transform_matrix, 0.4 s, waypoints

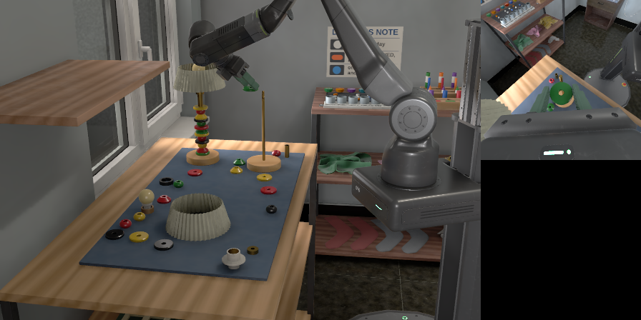R 391 -403 290, -67 -23 -71, -33 94 0, 44. Base. Camera 838 1338 699, -22 -91 -34, -97 24 -2
matrix: -0.667 -0.330 -0.668 0.391 -0.234 0.944 -0.233 -0.403 0.708 0.001 -0.707 0.290; gripper: 0.044
base: 0.000 0.000 0.000

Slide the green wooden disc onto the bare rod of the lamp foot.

matrix: -0.667 -0.330 -0.668 0.347 -0.234 0.944 -0.233 -0.416 0.707 0.001 -0.707 0.284; gripper: 0.040
